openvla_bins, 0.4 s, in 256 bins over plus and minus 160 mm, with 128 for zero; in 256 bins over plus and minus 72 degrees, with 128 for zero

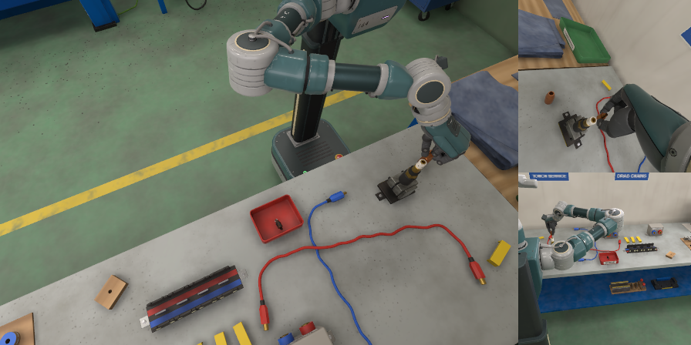R 413 -43 656, 5 47 88, 87 41 -27, 1, tips 15 35 124, 16 58 125, 7 45 63, -10 42 56, -22 42 51. Base. Camera 1608, -3 -46 -89

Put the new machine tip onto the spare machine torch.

128 134 139 127 129 127 0 128 128 128 128 128 128 128 128 128 128 128 128 128 128 128 128 128 128
